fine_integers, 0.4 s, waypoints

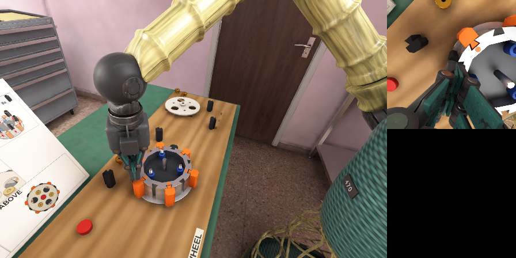R 714 129 95, -1 0 -100, -83 -55 1, 0. Camera 518 389 463, 18 -78 -60, -95 -30 10
71391,12906,9527,27625,-14856,-79,0

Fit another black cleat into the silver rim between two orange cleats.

71322,12841,8237,27625,-14849,-82,0
